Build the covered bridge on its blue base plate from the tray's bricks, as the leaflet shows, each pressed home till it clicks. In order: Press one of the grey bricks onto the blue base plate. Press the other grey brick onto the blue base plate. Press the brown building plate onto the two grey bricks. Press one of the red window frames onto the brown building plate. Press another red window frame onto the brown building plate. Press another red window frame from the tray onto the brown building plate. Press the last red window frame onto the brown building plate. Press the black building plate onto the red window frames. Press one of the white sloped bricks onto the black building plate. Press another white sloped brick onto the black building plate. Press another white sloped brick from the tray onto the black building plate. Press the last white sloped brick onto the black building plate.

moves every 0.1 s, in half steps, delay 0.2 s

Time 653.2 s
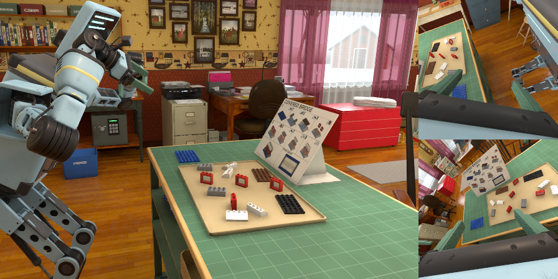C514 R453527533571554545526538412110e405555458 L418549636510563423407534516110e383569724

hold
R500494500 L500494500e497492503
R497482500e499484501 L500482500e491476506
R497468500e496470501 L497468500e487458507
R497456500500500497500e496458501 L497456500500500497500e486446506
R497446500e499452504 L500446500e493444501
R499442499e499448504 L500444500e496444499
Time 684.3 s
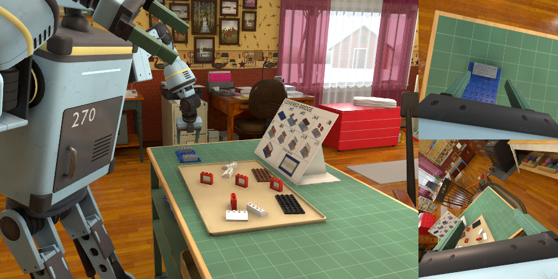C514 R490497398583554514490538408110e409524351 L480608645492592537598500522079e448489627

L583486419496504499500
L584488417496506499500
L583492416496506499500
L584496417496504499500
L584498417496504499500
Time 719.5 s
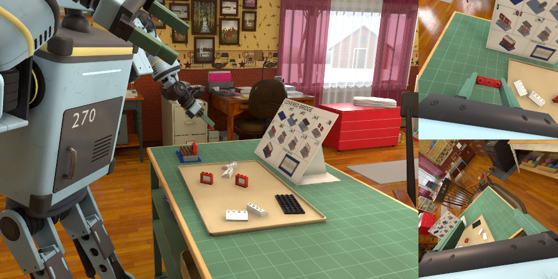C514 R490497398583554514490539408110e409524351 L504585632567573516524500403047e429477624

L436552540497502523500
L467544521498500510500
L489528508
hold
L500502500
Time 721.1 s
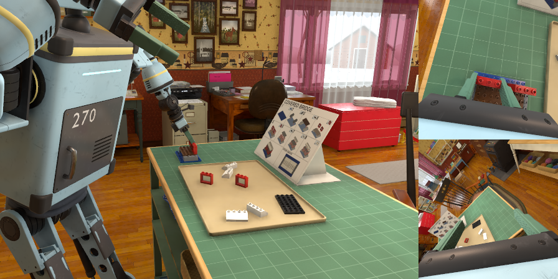C514 R490497398583554514490538408110e409524351 L484610646548587512522501403047e425493630

hold
L500502500
hold
hold
L500500500
hold
L501500499
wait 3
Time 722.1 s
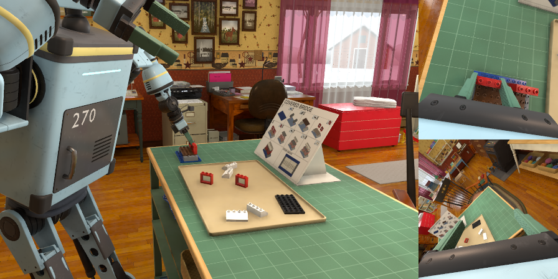C514 R490497398583554514490538408110e409524351 L484611646548587512522501403047e426493631

hold
L500502503
hold
L499500501
L499500499
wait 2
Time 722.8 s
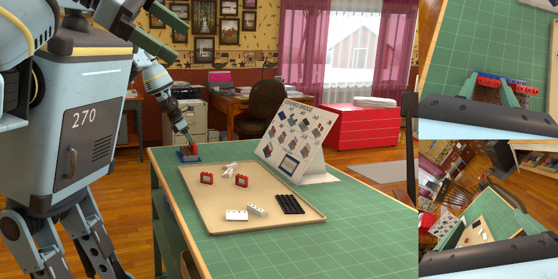C514 R490497398583554514490538408110e409524351 L483611646548587512522501403047e425493631

L501502499
L501508499
L500512500499500501500
L500514500
L500514500
L500514500
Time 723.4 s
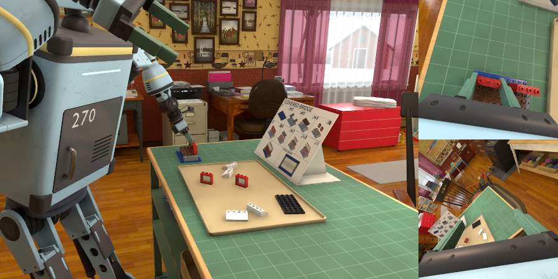C514 R490497398583554514490539408110e409524351 L484612646548587512522501403047e426494631

L500514500500500503500
L500516500
hold
L500518500
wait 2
L500508500
L500502500497500503513
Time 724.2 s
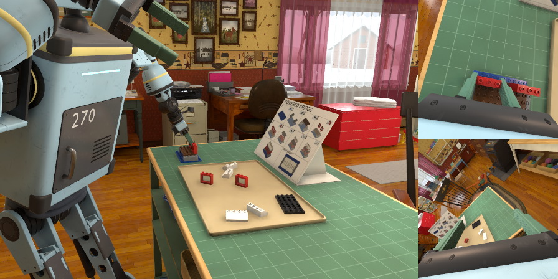C514 R489498397583554514490539408110e409524351 L484612646548587512522501403047e426494631

L500500500
hold
hold
L501496499
L500480500
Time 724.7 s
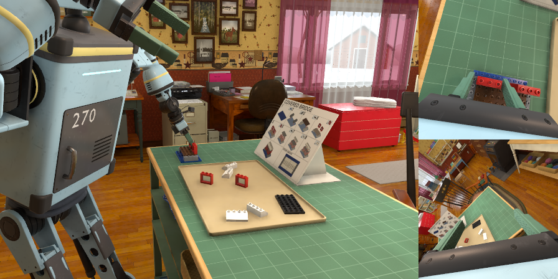C514 R490497398583554514490538408110e409524351 L484612646547587511522500403060e426494631

L500458497
L507440485500502500500
L517432466501506499470
L532444435501516499500
L546460410501526499500
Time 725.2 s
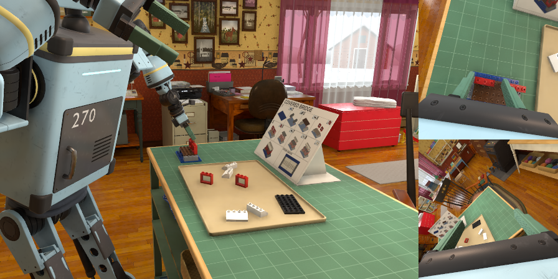C514 R490497398583554514490538408110e409524351 L485602644548587511521500402060e425486628

L552476396499532499500
L552486393499532499500
L552492393500532500500
L554496392500532500500
L552502390500532500500
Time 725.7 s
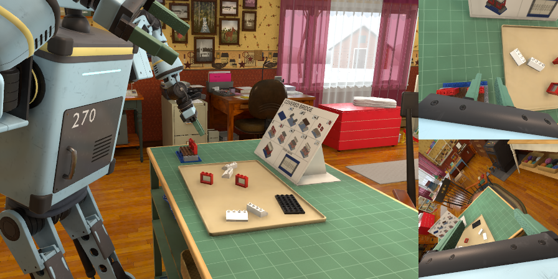C514 R490497398583554514490538408110e409524351 L498593618550587499496501400030e437474621

L551506389499532501500
L551508392499530501500
L551510392500530503500
L551512392501532504500
L552514393501532504500
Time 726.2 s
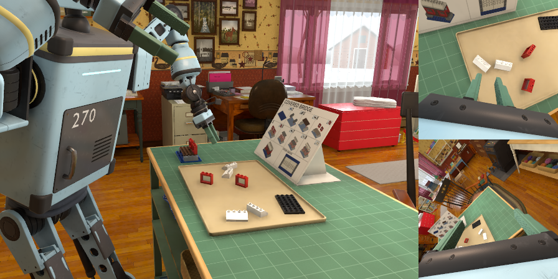C514 R490497398583554514490538408110e409524351 L512594587546587484467500406030e461473613

L551520394501532504500
L549526396501532504500
L548532400501530504500
L543536410504528504500
L533538434503518503500
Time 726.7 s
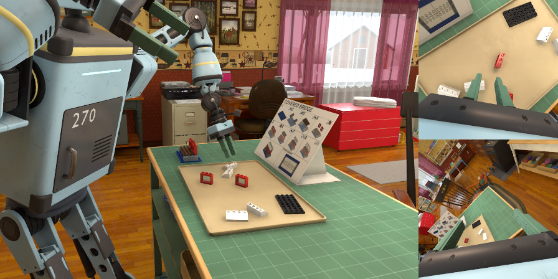C514 R490497398583554514490538408110e409524351 L526600558535590474440500420030e486477594

L522534462
L509518486
L503504497
hold
hold
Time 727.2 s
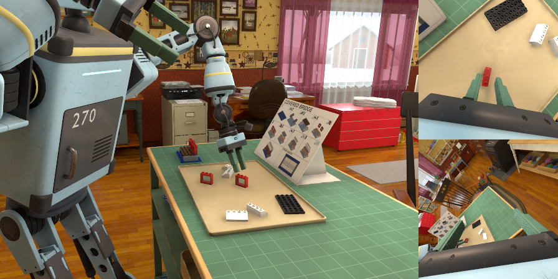C514 R490497398583554514490538408110e409524351 L532608546531591472432500427030e498485581

hold
hold
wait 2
L503514500
L506528500
L506530500
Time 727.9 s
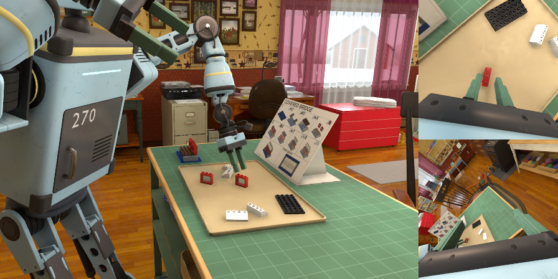C514 R490497398583554514490538408110e409524351 L532608546531591472432500427030e498485581

L504524499
L503522497
L503522497
L503522497
L504518496
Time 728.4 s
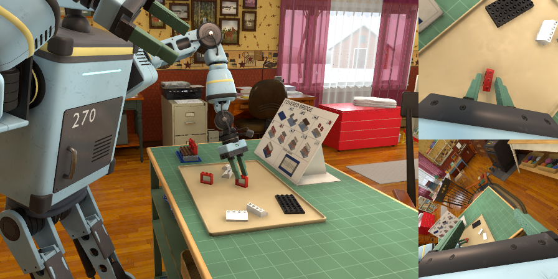C514 R490497398583554514490538408110e409524351 L534615545531591472432500427030e501492581

L501512499
L500504500
hold
L500498500500502500470
L500500500
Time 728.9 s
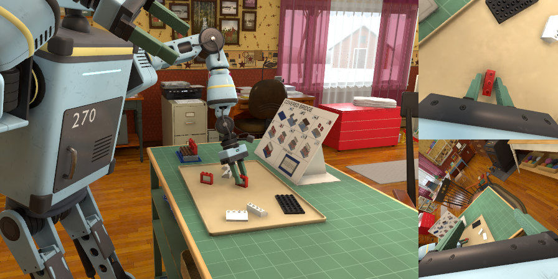C514 R490497398583554514490538408110e409524351 L534619545531591472432500426030e502496580

hold
hold
hold
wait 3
L499470501
L497436506500496500500
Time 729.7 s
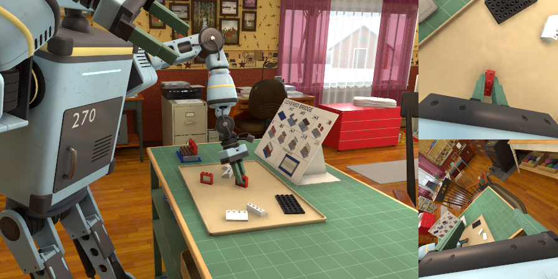C514 R490497398583554514490538408110e409524351 L534619545531591471432500427015e502496581

L493416515500476500500
L487412530500454500500
L485414545500444500500e452412491
L485422556500440500500e446424505
L485430568501438501500e442436518
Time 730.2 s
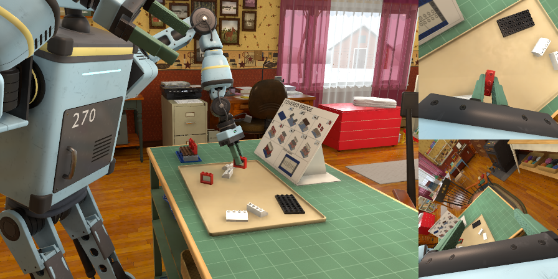C514 R490497398583554514490539408110e409524351 L532599549537590479450500413015e496479579

L486434580503438500500e439444521
L489442589501438501500e442454521
L495450595501436501500e447462518
L497458600500436500500e455472516
L496464605501436499500e460480517
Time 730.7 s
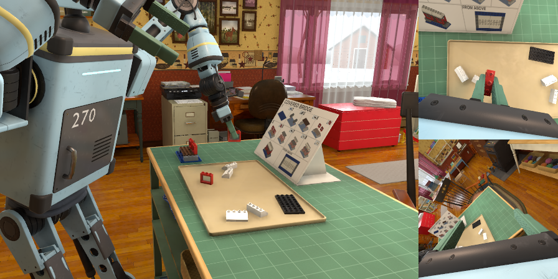C514 R490497398583554514490539408110e409524351 L529581570542591502507499400015e479462584

L487472607503436500500e460490531
L475480609501436501500e457504553
L458490603500438500500e448518573
L441500597500438500500e440528581
L420514584501436501500e438536577
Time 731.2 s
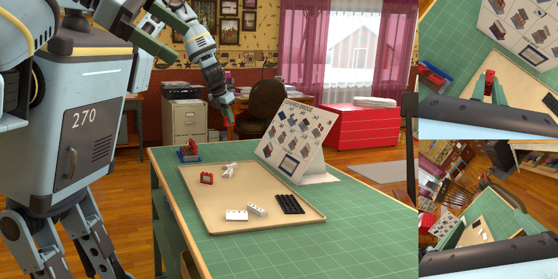C514 R490497398583554514490539408110e409524351 L524573599533591526563499423015e466458593

L407520568501436501500e451524550
L400528553501438501500e471510525
L395536541501438501500
L392546536501438501500
L394554529501438501500
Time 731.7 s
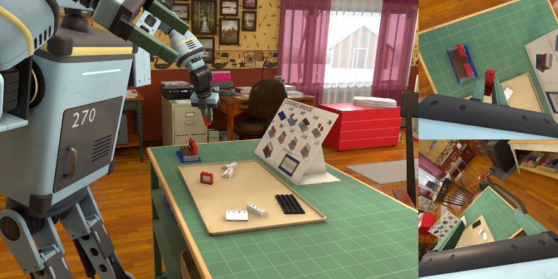C514 R490497398583554514490539408110e409524351 L500578619512591540596500472015e452464609

L409566519500446500500
L431574512501458499500
L459562507501476501500
L486540503501492501500
L497520500
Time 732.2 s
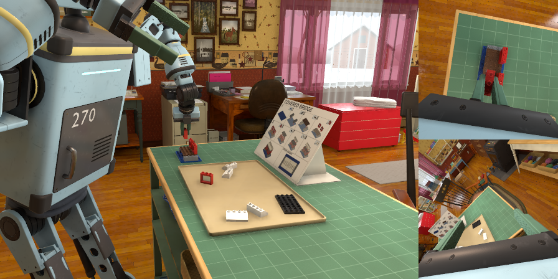C514 R490497398583554514490538408110e409524351 L476596625492591541598500521015e452474617

hold
hold
hold
hold
L503524500499500499500
L504546499
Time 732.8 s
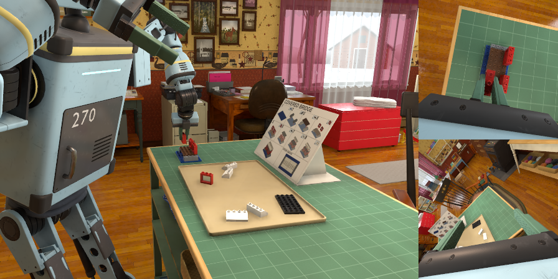C514 R490497398583554514490538408110e409524351 L475600625491590542597500522015e454479620

L503550500
L503544500
L501528501
L500514500
hold
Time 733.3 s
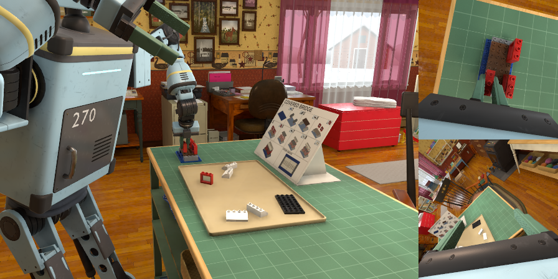C514 R490497398583554514490538408110e409524351 L475611625491591541597500523015e456489624

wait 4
L500502500
L500508500
L500514500
L500514500499500499500
L500512500
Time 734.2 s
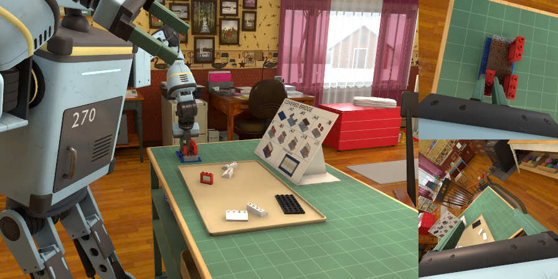C514 R490497398583554514490539408110e409524351 L475612625491591541597499522015e457492625

L500514500497500500500
hold
hold
L500516500
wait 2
L500506500
L500500500497500500513
L500498500
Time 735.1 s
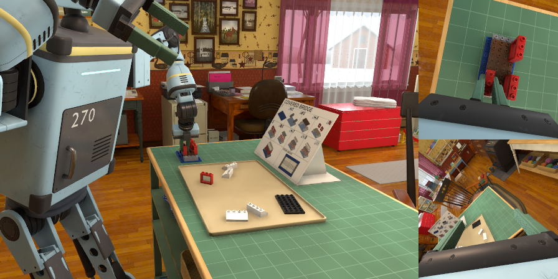C514 R490498398583554514490539408110e409524351 L475613625491591541597499523015e457492625

hold
hold
L500496500
L500478500
L501454499
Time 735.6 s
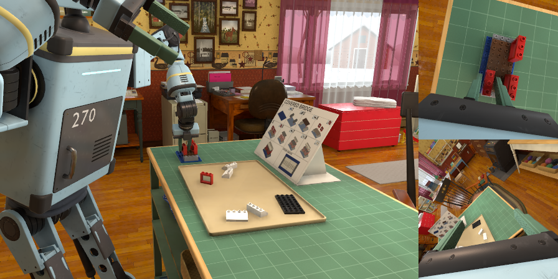C514 R490497398583554514490538408110e409524351 L475612625492591540597499523028e457491625

L504426496500504500500
L510408490500506500534
L531404475500514500500
L553410457500522500500
L567428437500526503500
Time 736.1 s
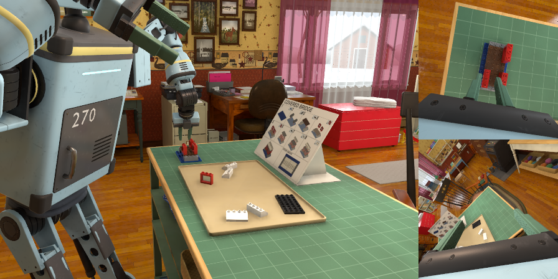C514 R490497398583554514490538408110e409524351 L477597624493591540598499520036e454476618

L574450422500526503500
L575474407500526500500
L569494399500526500500
L555510393499524501500
L544520387500524500500e587542474
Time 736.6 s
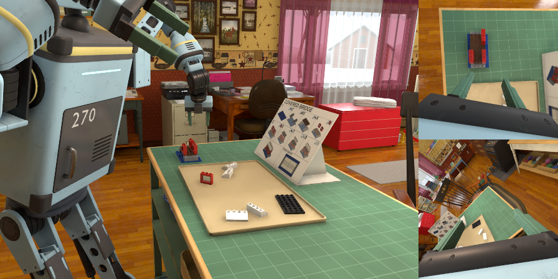C514 R490497398583554514490538408110e409524351 L497579602503591541600499494062e461469610

L527532384500526500500e597538453
L513542384500526500500e601534432
L500550391499524499500e597532413
L488560397497524500500e589554425
L481568406497524500500e581572432
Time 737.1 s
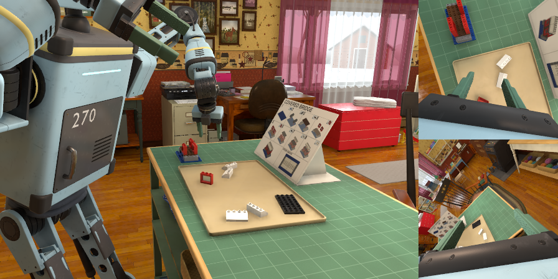C514 R490497398583554513490538408110e409524351 L505585574511591540596500473062e482477599

L477574419497522500500e569588439
L482570445497516500500e549584461
L492556474e526568489
L496534493e510544504
hold
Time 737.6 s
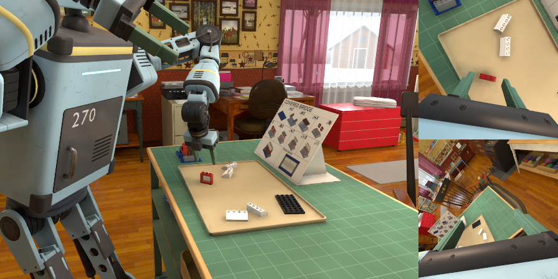C514 R490497398583554514490538408110e409524351 L501603550518591537589500455062e502496581

hold
L500502500
hold
hold
L504514504500502500500
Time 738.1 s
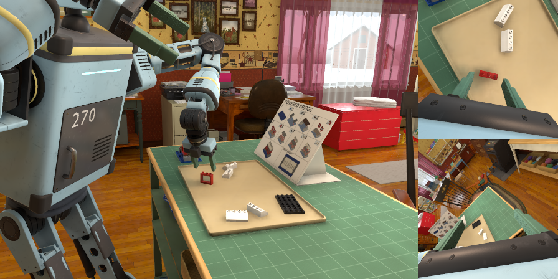C514 R490497398583554514490538408110e409524351 L500607549519591536589500454062e503502581

L507528507500504500500
L506532509
L506528506
L503526503
L501524504
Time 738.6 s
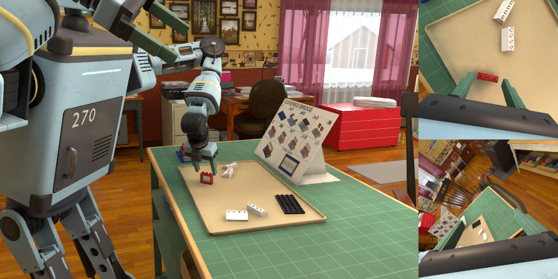C514 R490497398583554514490538408110e409524351 L502612551519591536588500453062e504505581

L501522504
L503520503
L501512501
hold
hold
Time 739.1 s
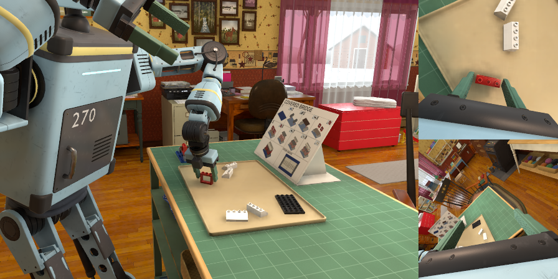C514 R490497398583554514490538408110e409524351 L502619552519591536588500453062e506510579

L500500500500500500460
L500500500500500500460
L500500500500500500460
L500500500500500500490
L500500500500500500490
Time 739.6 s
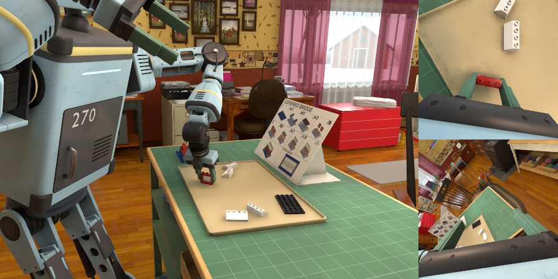C514 R490497398583554514490538408110e409524351 L502619552519591536588500453047e506510579

L500500500500500500490
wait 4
L501470504
L510440513500502500500
L528426540503510500500
L546424567504518499500
L556434585506522497500e425452601
Re499500499 L558448597504524496500e415468599
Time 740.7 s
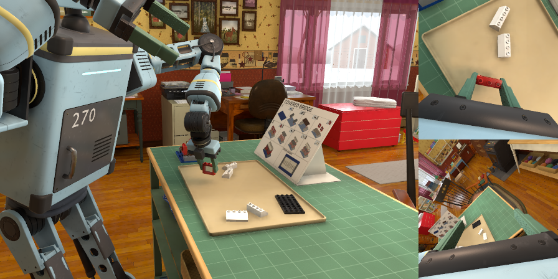C514 R490497398583554514490539408110e409524351 L505608556521591536586500450047e501500587

L551462598504524496500e414478587
L543468595504522496500e416482574
L531474595503520497500e422480554
L520480592503520497500e437458525
L512484595503520497500e455438497
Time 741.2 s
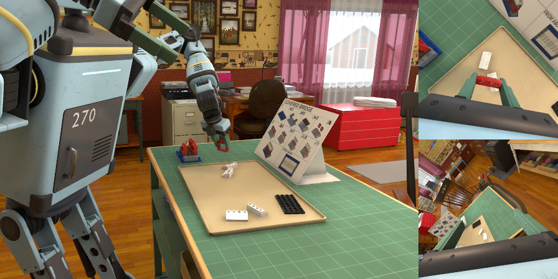C514 R490497398583554514490539408110e409524351 L520594584532589532572499430047e473489615

L496484605501520499500e458430485
L478486614501522499500
L455492611500524500500
L435498603500522503500
L417504592500522503500
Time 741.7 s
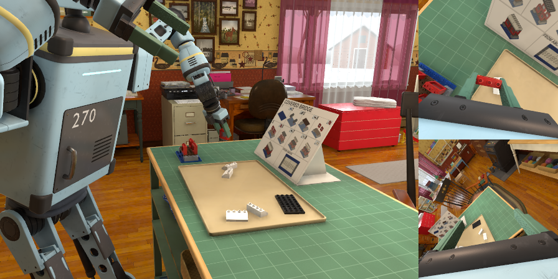C514 R490497398583554514490539408110e409524351 L520590609539588526557499418047e462476614

L407508580500522503500
L397512567500522503500
L390518560499522504500
L389526553497522506500
L393530543499520507500
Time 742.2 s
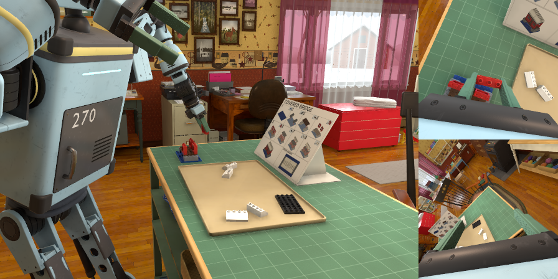C514 R490497398583554514490539408110e409524351 L497591633542589517537500407047e439473620

L420532530499512504500
L452532516
L477520508
hold
L499500501
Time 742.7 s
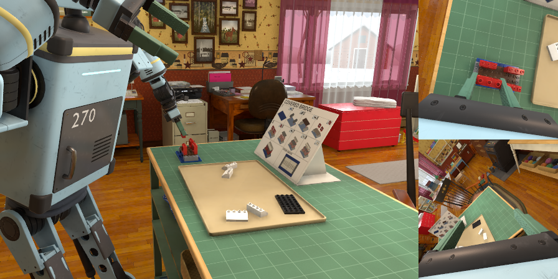C514 R490497398583554514490539408110e409524351 L473599643541591509523499403047e418480625

hold
hold
hold
L499524499501500501500
L496546499503500503500
L497550500
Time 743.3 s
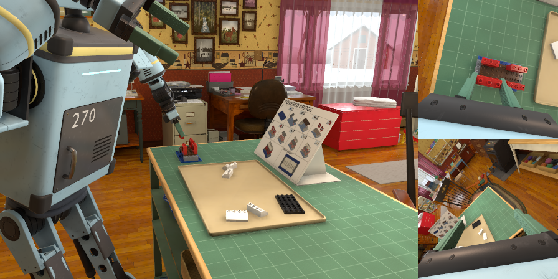C514 R490497398583554514490538408110e409524351 L472600644541591510523500403047e418482626

L500542500
L500528500
L499514501
hold
hold
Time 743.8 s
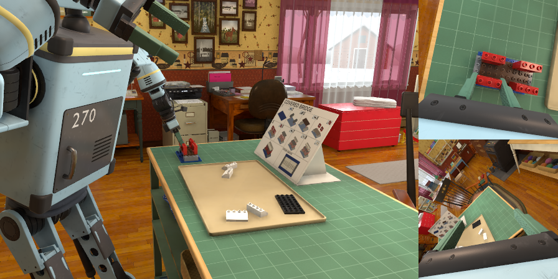C514 R490497398583554514490538408110e409524351 L471611643540591510523501403047e419491629

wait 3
L500500500
L501500499
hold
L501500499
hold
L501500501
L499502501
